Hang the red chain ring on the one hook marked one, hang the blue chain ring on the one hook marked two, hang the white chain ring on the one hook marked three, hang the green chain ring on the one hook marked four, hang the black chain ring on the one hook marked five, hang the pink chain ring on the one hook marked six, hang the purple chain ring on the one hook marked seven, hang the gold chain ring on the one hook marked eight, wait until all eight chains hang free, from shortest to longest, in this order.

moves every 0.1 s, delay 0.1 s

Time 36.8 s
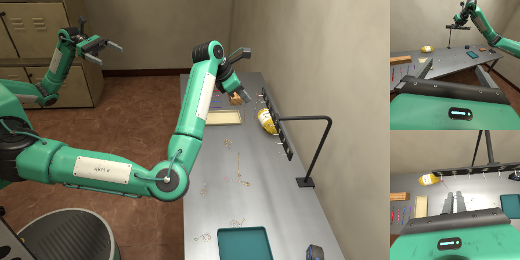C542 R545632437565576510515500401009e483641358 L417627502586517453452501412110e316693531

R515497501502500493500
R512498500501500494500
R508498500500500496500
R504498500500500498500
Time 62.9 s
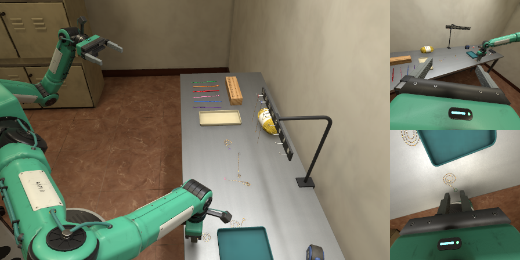C542 R501711359499600501490501401025e447613296 L417627502586517453452501412110e315693531

hold
hold
hold
hold
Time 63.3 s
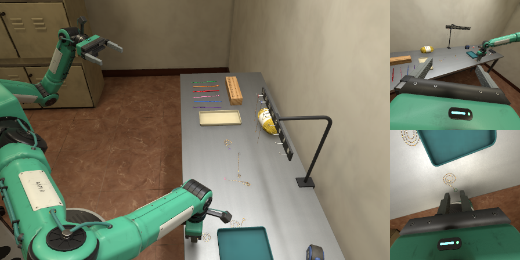C542 R501711359499600501490501401025e447613296 L417627502586517453452501412110e315693531

hold
hold
R499499500500500500492
R498502499
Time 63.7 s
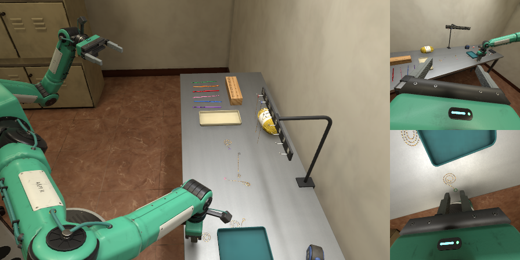C542 R501711359499600501490501401024e447613296 L417627502586517453452501412110e315693531

R498505499
R497507499
R497509499
R498508499
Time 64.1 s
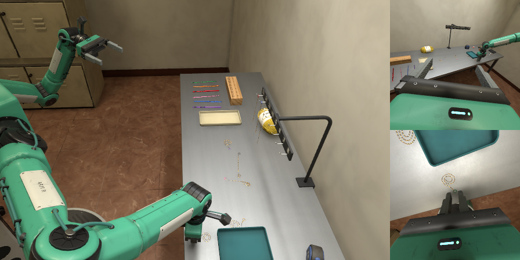C542 R500714358499600501490500401017e447614297 L418627502586517453452501412110e315693531

R499505500
hold
hold
hold
hold
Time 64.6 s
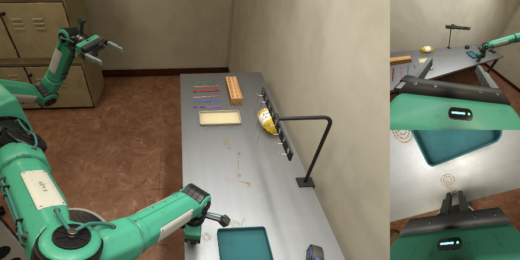C542 R500716358499600500490500401017e448614297 L417627502586517453452501412110e315693531

R499502499501499500497
hold
R499502500500500500496
hold
hold
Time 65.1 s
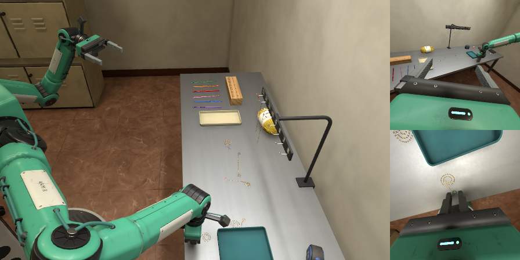C542 R500716358499600501490501400017e448614297 L417627502586517453452501412110e316693531

R499502500501500500497
hold
R499502501500500500497
hold
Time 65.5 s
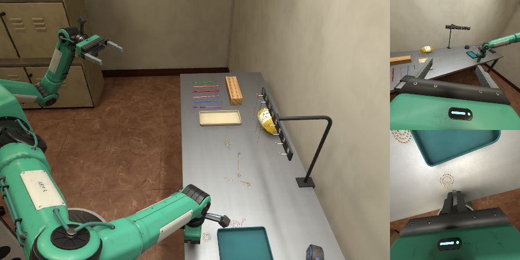C542 R500716358500600501490501401010e448614297 L417627502586517453452501412110e316693531

hold
hold
hold
hold
